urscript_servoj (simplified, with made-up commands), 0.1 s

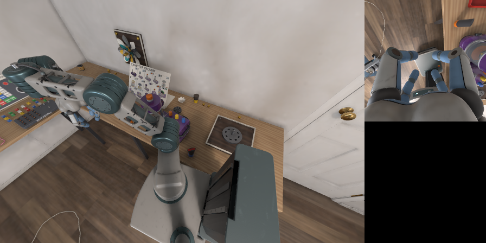R joints 63 -80 30 60 65 90 105, 542 -100 316, 0 0 -100, -90 -45 0, 53, tips 0 -36 157, 36 0 158, 0 36 157, -36 0 157. Torso joints 581. Base. Head -69 52. Camera -33 93 786, 22 -58 -79, -93 -36 0
servoj([1.1047, -1.3890, 0.5179, 1.0539, 1.1368, 1.5689, 1.8269])
rq_move(170)
set_thumb([0.000, -0.036, 0.157])
set_index([0.036, 0.000, 0.158])
set_middle([0.000, 0.036, 0.157])
set_ring([-0.036, 0.000, 0.157])
set_torso([0.581])
set_base([0.000, 0.000, 0.0000])
set_head([-1.2044, 0.9073])

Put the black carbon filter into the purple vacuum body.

servoj([1.1078, -1.3886, 0.5210, 1.0493, 1.1359, 1.5705, 1.8245])
set_thumb([0.000, -0.037, 0.157])
set_index([0.037, 0.000, 0.158])
set_base([0.000, 0.000, 0.0242])
